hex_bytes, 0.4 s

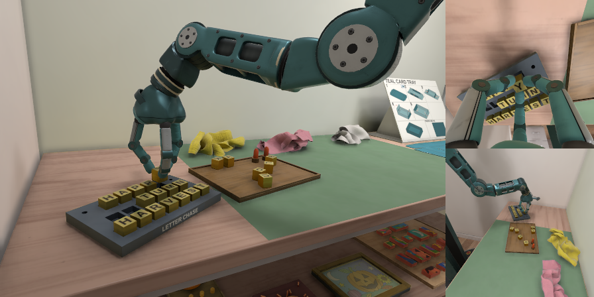R -115 191 532, 0 100 0, 100 0 -8, 20, tips 0 -18 152, 13 8 152, -18 11 152. Camera 248, 1 26 96, 100 -6 0

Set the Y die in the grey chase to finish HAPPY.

7FF801880800800800F75800800800800800800800800800
